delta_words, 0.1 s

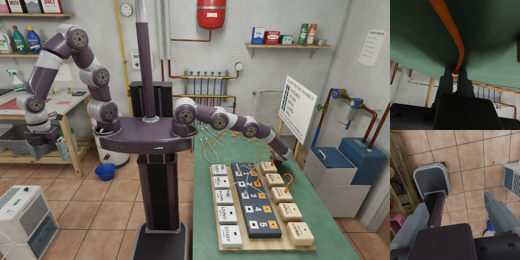R -554 504 688, 0 100 0, -100 0 0, 94. L 517 804 1117, 14 66 74, -98 0 18, 12. Base. Camera 823, 1 48 88, 100 -1 0

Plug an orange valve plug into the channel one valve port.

R right 0 L left 1 up 26 near 1 tipaway 0 close 12 B500500500
